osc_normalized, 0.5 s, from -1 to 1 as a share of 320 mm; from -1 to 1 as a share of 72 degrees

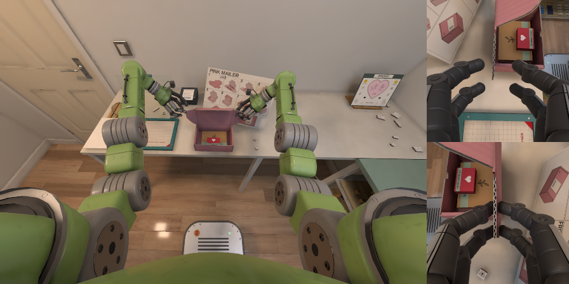R 664 -142 163, -1 64 -77, 100 -1 -2, 0, tips 19 -7 146, 18 6 146, -18 6 146, -18 -7 146. L 665 161 203, -2 -64 -77, -100 2 1, 34, tips 18 25 146, 18 -25 146, -18 -25 147, -18 25 147. Base. Head 0 56. Camera 109 0 719, 56 0 -83, 0 -100 0

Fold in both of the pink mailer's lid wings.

[0.000, -0.001, 0.000, 0.000, 0.000, 0.000, 1.00, 0.000, 0.000, 0.000, 0.000, 0.000, 0.000, 0.000, 0.000, 0.000, 0.000, 0.000, 0.000, 0.004, -0.026, -0.032, 0.001, -0.010, 0.016, 0.65, 0.000, -0.021, 0.000, 0.000, 0.025, -0.001, 0.000, 0.017, 0.003, 0.000, -0.016, 0.000, 0.000, 0.000, 0.000, 0.000, 0.000]
